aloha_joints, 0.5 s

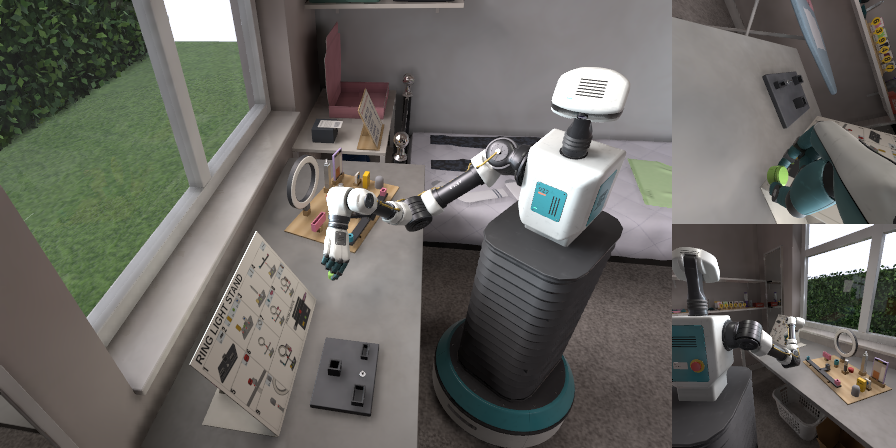R joints 45 31 92 53 -93 -58, 608 -355 96, 33 -17 -93, 49 87 1, 8, tips 15 31 124, 15 63 125, 6 45 63, -11 43 56, -22 42 51. Torso joints 261. Base. Camera 1162 351 1002, -49 -60 -63, -75 66 -4
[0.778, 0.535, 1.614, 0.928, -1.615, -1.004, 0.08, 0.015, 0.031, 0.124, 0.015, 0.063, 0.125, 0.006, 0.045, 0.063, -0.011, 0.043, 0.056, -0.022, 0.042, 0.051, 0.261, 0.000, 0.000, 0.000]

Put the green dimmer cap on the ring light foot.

[0.934, 0.197, 1.439, 0.623, -1.642, -1.093, 0.00, 0.016, 0.049, 0.118, 0.018, 0.048, 0.120, 0.006, 0.044, 0.064, -0.011, 0.043, 0.056, -0.021, 0.041, 0.051, 0.261, 0.000, 0.000, 0.000]
